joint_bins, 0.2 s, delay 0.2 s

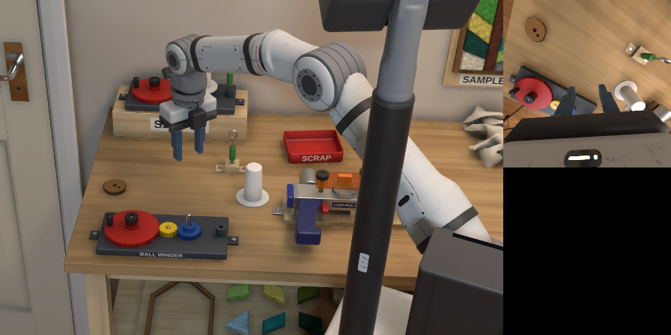R joints -67 52 60 0 68 8, 332 638 127, -1 0 -100, 86 -51 0, 42. Torso joints 488. Camera -975 -23 1111, 76 30 -57, 39 -92 4

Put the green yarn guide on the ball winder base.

141 138 108 128 139 69 97 128
